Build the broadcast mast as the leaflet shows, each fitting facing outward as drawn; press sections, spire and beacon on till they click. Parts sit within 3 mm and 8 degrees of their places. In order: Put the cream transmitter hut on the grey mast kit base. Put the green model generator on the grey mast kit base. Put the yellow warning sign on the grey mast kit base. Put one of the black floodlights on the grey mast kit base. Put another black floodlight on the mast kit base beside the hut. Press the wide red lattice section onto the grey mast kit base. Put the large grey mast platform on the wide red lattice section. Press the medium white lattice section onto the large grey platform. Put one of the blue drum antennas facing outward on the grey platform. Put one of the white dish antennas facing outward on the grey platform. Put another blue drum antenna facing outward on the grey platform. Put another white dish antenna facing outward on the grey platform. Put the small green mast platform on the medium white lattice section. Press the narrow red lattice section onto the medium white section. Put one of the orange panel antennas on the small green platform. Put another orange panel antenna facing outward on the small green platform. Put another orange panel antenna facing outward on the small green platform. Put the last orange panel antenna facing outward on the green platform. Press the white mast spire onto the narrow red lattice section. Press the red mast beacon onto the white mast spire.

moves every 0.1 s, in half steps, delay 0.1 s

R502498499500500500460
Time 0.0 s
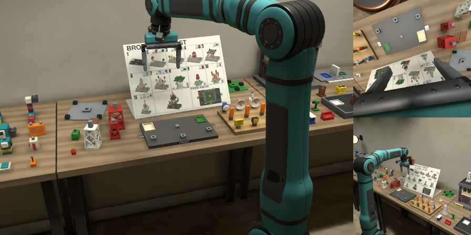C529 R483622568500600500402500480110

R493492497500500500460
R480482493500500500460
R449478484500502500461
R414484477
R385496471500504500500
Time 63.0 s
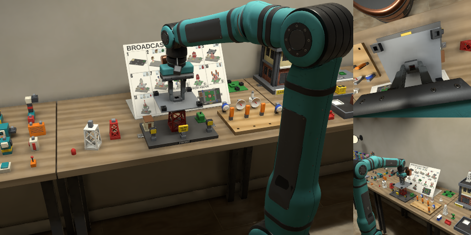C529 R497644550501600499403501474031

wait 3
R502500499501498502500
R502504499
R502508499
R502510499
R502510499
R502510499
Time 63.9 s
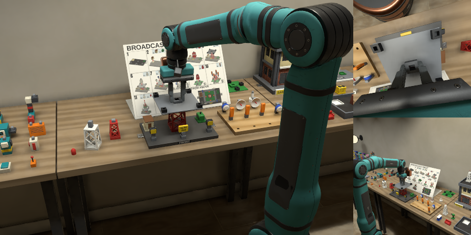C529 R497646551500600500404500473031

R502510499
R502510499
R502508499
R502508499
R501508497
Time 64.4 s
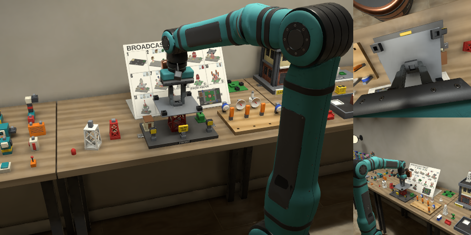C529 R497649551500600500404500473031

R501510497
R502510499
R502510499
R502508499
hold
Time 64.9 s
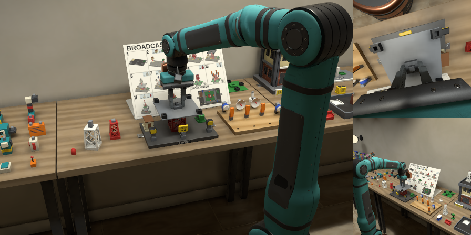C529 R497652551500600500404500473031

hold
R502500499500500500513
hold
hold
hold
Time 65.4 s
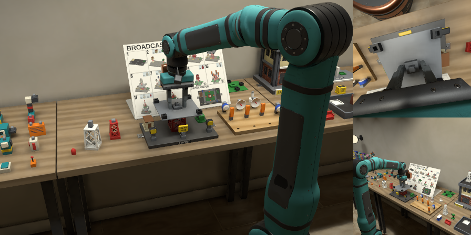C529 R497653551500600500404500473044

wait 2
R501480497
R495462496
R471444487500502500500
R439440476500508500500
R406452463500514500500
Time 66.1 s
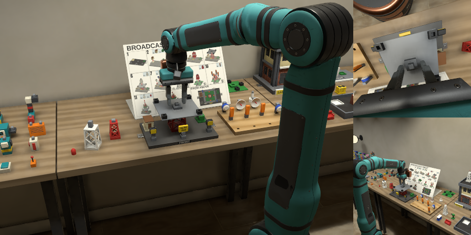C529 R495647550500600500404500473044

R386466456500518500486
R376484453500520500500
R374492452498522501500
R374498452499524503500
R374502452499524503500
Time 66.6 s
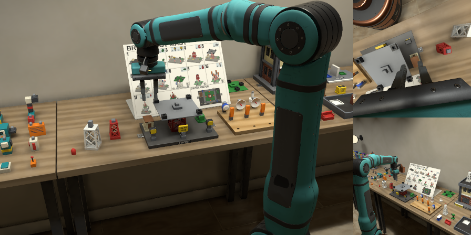C529 R470640541501600500401501487030

R373506450501522502500
R374510452500522500500
R376516453498520501500
R383518456498520501500
R400520462499514503500
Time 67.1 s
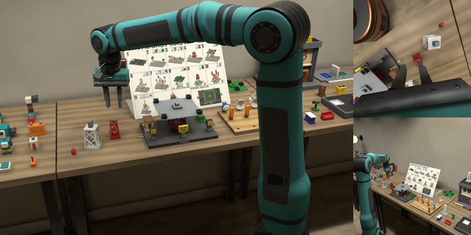C529 R441642530501600500400501505030

R421522468
R450522479
R471520487
hold
hold
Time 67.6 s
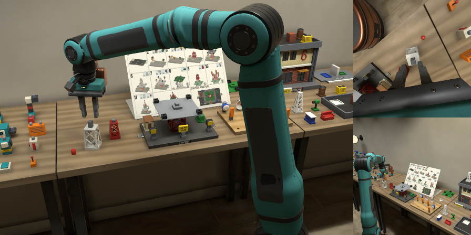C529 R423648524500600500401500511030

R502498499
hold
hold
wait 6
R502506499500502500500
R502516499
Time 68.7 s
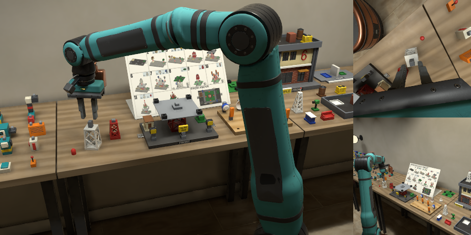C529 R423649524500600500401500511030

R502528499
R502532499
R502528499
R502522499
R502512499
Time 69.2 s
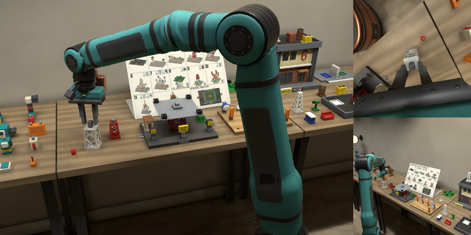C529 R423655524500600500401500512030

hold
R503500498
R503498498500500500470
hold
hold
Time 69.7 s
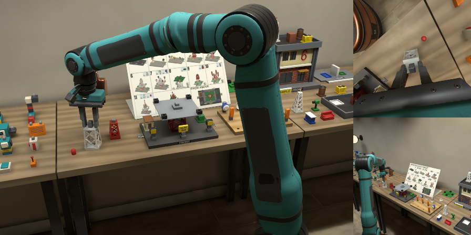C529 R423657524500600500401500512022

hold
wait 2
R503478498
R508454498
R528420500500494500500
R552400502500488500500
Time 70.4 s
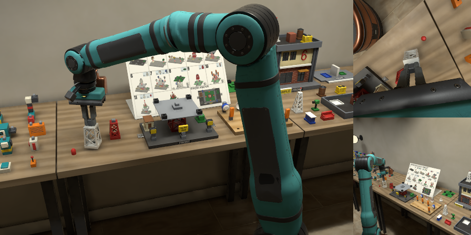C529 R423654524500600500401500512013

R582394505500484500500
R606406509500482500500
R623422515502480499500
R633436523502478499500
R637448530502478499500
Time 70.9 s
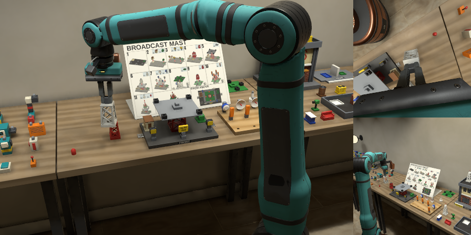C529 R442633526500600500400500500013

R638458537500478500500
R638466544500478500500
R636472552501478497500
R633480563501480497500
R625488570501482497500
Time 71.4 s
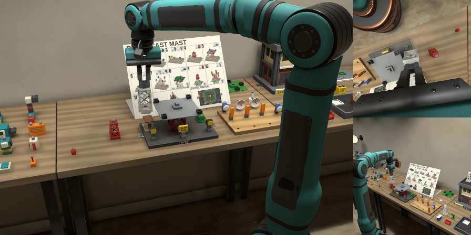C529 R473624534499600500402499482013

R606498569502486499500
R584506564502492499500
R554514547
R532516530
R513512513
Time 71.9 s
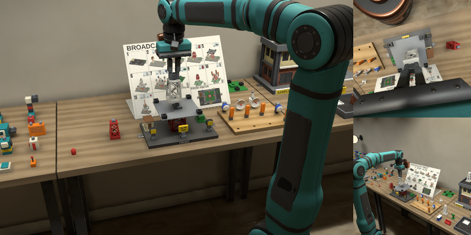C529 R495624549500600500404500473013

hold
hold
hold
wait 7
R503500498
R503504498500498500500
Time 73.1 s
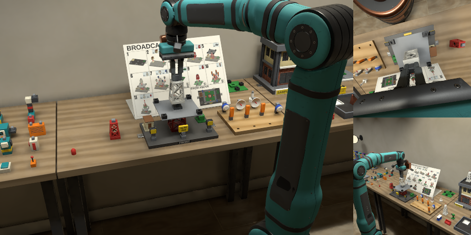C529 R497625551500600500404500473013

R503510498
R502512499
R502514499
R502514499
R501518497
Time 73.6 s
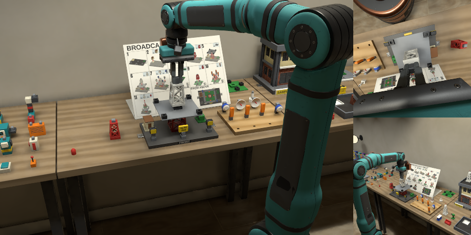C529 R497628551500600500404500472013

R501520497
R501522497
R502528499
R500530500
R502530499
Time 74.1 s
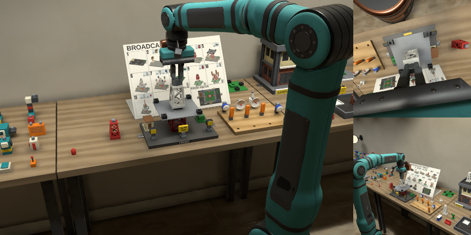C529 R497630551500600500404500472013

R502532499
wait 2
R502514499
R502498496500500500500
R502496496
R502494496500500500515
R502494496500500500500
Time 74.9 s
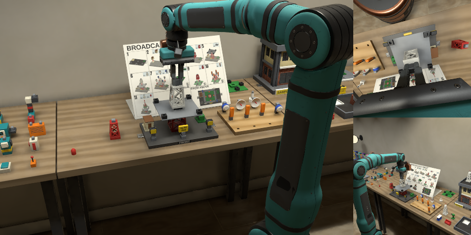C529 R497630551500600500404500472013

hold
hold
R502498499
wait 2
R502480499
R504460500
R513434506
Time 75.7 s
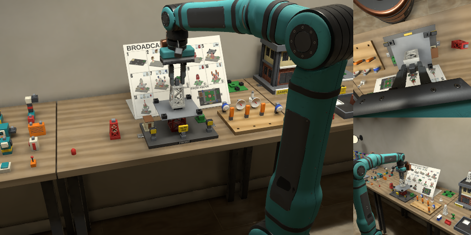C529 R497629550500600500404500472028

R528424516
R557450538
R587492556
R602536565
R602558565
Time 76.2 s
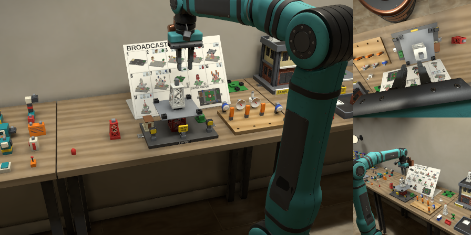C529 R506618556500600500404500472028

R596572564
R592578561
R590584558
R587588556
R580592552
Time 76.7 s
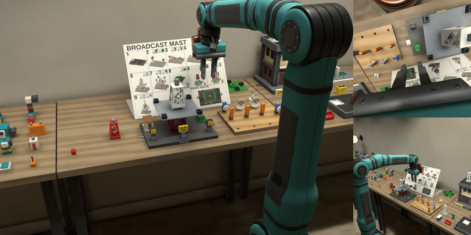C529 R528634571499600500404499472028

R572592546
R556586536
R540574525
R522554513
R510536506
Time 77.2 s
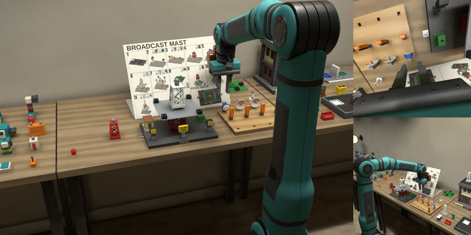C529 R543654581499600500404499472028

R503518501
R501506497
hold
hold
hold
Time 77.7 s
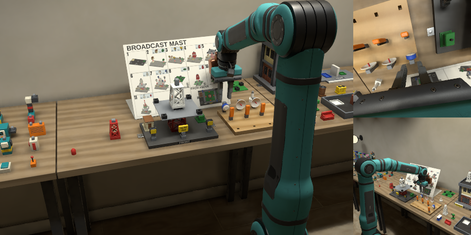C529 R544659582500600500404500472028

hold
hold
R499498498
hold
hold
R499498498
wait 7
R500508500
R500518500
R500530500500502500500
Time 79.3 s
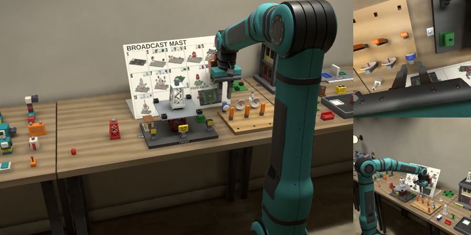C529 R544659582500600500404500472028

R501532497
R501530497
R501522497
R502514499
hold
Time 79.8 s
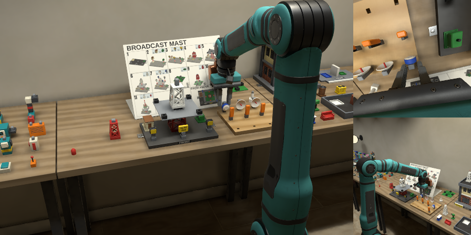C529 R544666582500600500404500473028

hold
R499498498
R499498498500500500472
hold
hold
